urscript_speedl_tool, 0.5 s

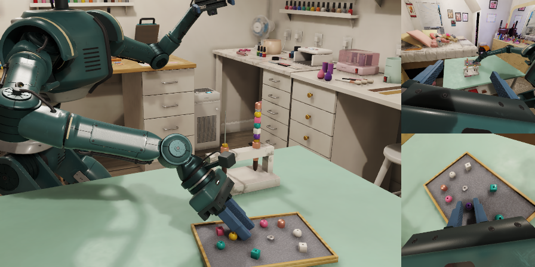R 89 445 730, 68 71 -20, -29 1 -96, 25. L 51 48 1511, 16 10 -98, -97 22 -14, 110. Base. Camera 470, 0 32 95, 100 0 0

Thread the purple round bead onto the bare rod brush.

speedl(in_tool([0.005, 0.000, -0.005, 0.00, 0.00, 0.00]), a=5) # right
rq_move(228) # right
speedl(in_tool([0.000, 0.000, 0.000, 0.00, 0.00, 0.00]), a=5) # left
rq_move(0) # left
set_base([0.000, 0.000, 0.000])
